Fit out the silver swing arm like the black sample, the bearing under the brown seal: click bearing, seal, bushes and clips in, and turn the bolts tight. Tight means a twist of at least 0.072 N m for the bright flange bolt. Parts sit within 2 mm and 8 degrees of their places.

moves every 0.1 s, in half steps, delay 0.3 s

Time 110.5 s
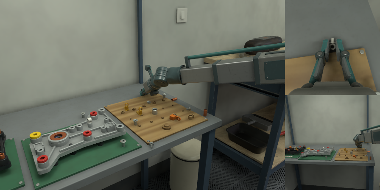C523 R500614529464561571589500545014e541574476

R500486500
R498468496498502502500
R494432483489504507500
R486408460478508514500
R471408422455516527500
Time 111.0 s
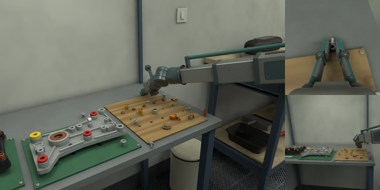C523 R500614529464561570589500545014e541573476

R455424384433526539500
R442456354414534547500
R438480338404540547500
R437496332396544542500
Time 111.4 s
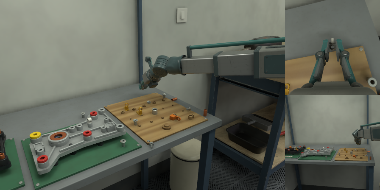C523 R498602524463566565591511541014e540560474

R435502329393546536500
R435504329392548530500
R435506329391548524500
R437506330390548516500
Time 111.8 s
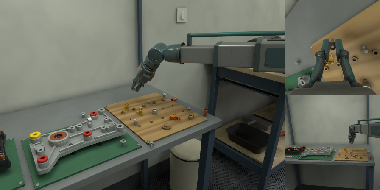C523 R489596499454581537588547506014e537548467

R437504332388548509500
R440504340393544502500
R446502355401538499500
R459502387422528495500
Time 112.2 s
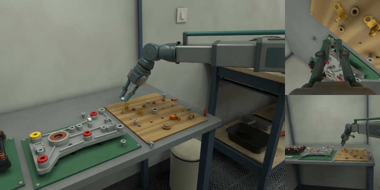C523 R478597472446584500575548453014e531547461

R471502422444520496500
R483504458468512496500
R492504481484506498500
hold
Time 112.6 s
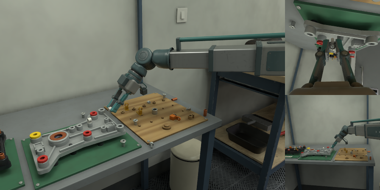C523 R469597448441574468560513421014e525552456

hold
R500500500
hold
R500504500
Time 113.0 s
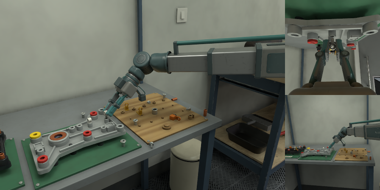C523 R467597442440570460555500417014e523555455

R500512502500498502500
R500518502
R500522502
R500518500
hold
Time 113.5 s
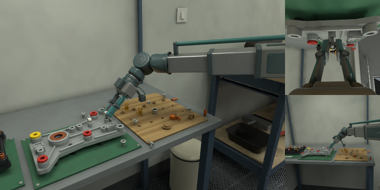C523 R467598442440570460556500417014e523555455

hold
R500504500500500500511
hold
hold
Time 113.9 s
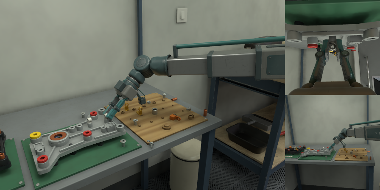C523 R467601443440569460556500417014e524558456

hold
R500498500
R500488500
R500474498502500498500
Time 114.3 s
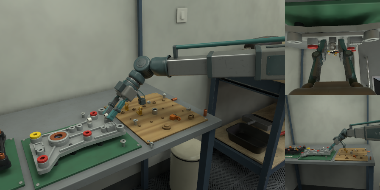C523 R467601443440569460556500417025e524558456

R498460498510500487500
R494454495520500470500
R491466493534500448500
R489482493548500429500
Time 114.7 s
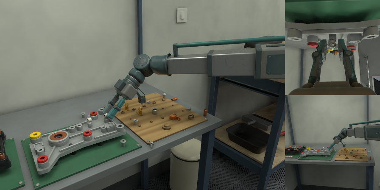C523 R467599443440570460556501417025e524557456

R489496493555500422500
R488498497555502424475
R490500497546502437500
R492498497531502455500
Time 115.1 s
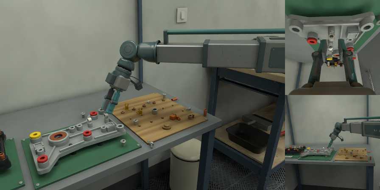C523 R465594441464590475557500418025e513544449

R496500498519500474500
R500502500
R500510500503500494500
R500520500
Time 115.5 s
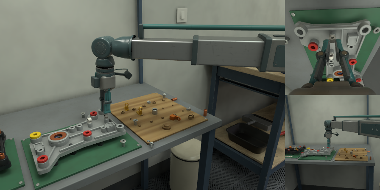C523 R464594441496600498556500417006e491537437

R500528500
R500532500
R500530500
R500536500
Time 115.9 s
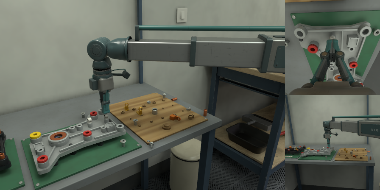C523 R464596441500600500556500417000e488538435

R500538500
hold
R496504502500500500500
hold
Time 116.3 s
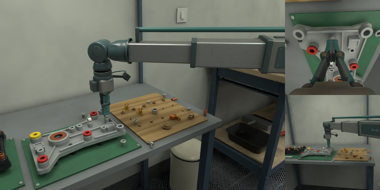C523 R464597441499600500556501417000e488540435

hold
hold
hold
R502494502502500498500
R513486506507498495532
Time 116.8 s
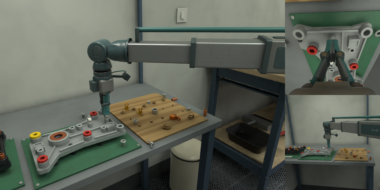C523 R464597441500600500556500417000e488540435

R547484515518494484500
R586488526529490473500
R621504534541486462500
R642518540548484453500
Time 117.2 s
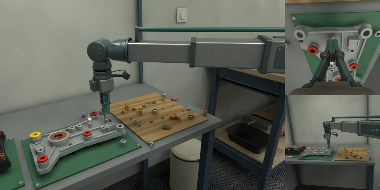C523 R465596441501600502556501417000e488539435

R654526546552484448500
R658528546553484444500
R660528547551484441500
R658528544549486441500
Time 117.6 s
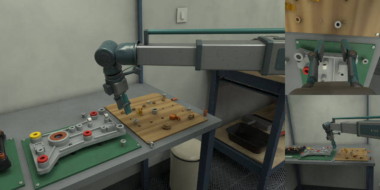C523 R484596447521595524563506423038e495541429

R648526543547488445500
R631522537542490450500
R600518528533492461500
R570512518521494472500
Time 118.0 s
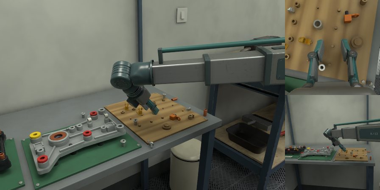C523 R510601454545573551572505430038e507554422

R539508511512498483500
hold
hold
hold
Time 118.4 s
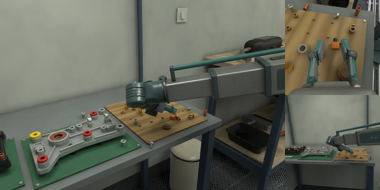C523 R526604458556552564575501434038e518568418

R500500500
hold
R500502500496500504500
R502508500486502513500
R502520498480506520500
